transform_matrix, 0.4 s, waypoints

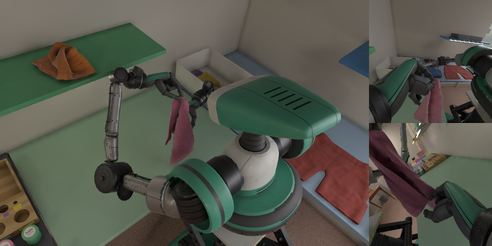R 389 -63 151, -72 56 -41, 61 79 0, 16, tips 15 25 124, 15 68 125, 6 44 75, -10 40 66, -22 39 60. L 389 -4 359, -69 -35 -64, -23 94 -27, 0, tips 17 -40 123, 17 -56 124, 6 -45 63, -10 -43 56, -22 -42 51. Base. Camera -160 515 1015, 48 -50 -72, -65 -76 9
right matrix: -0.324 0.613 -0.721 0.389 0.255 0.790 0.557 -0.063 0.911 -0.003 -0.413 0.151; gripper: 0.016; thumb: 0.015 0.025 0.124; index: 0.015 0.068 0.125; middle: 0.006 0.044 0.075; ring: -0.010 0.040 0.066; little: -0.022 0.039 0.060
left matrix: -0.690 -0.228 -0.687 0.389 0.042 0.935 -0.352 -0.004 0.723 -0.271 -0.636 0.359; gripper: 0.000; thumb: 0.017 -0.040 0.123; index: 0.017 -0.056 0.124; middle: 0.006 -0.045 0.063; ring: -0.010 -0.043 0.056; little: -0.022 -0.042 0.051
base: 0.000 0.000 0.000

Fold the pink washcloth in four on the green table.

right index: 0.015 0.069 0.125; ring: -0.011 0.040 0.066; little: -0.021 0.039 0.060
left matrix: -0.690 -0.227 -0.687 0.389 0.041 0.935 -0.351 -0.004 0.723 -0.270 -0.636 0.359; thumb: 0.017 -0.053 0.118; index: 0.019 -0.043 0.119; ring: -0.010 -0.044 0.056; little: -0.021 -0.042 0.051
